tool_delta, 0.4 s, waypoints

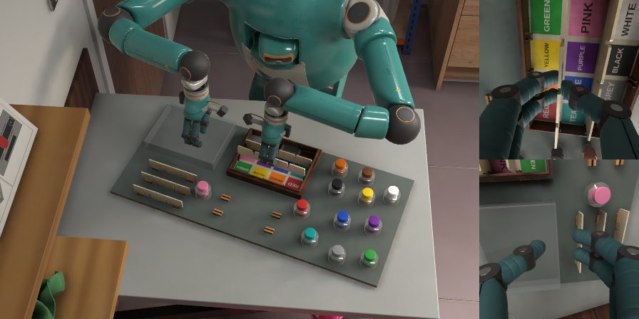R -150 1431 1189, -3 100 -7, -39 -7 -92, 29, tips 0 -24 145, 12 22 146, -12 22 146. L 36 1507 1168, -8 99 -8, 39 10 91, 0, tips 0 8 145, 12 -6 146, -12 -6 146. Base. Camera 1577, -2 79 61, 100 3 0

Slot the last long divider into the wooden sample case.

R500500500500500500501t500500500i500501500m500501500 L497501508t500473482i500523487m500523487 B500500500
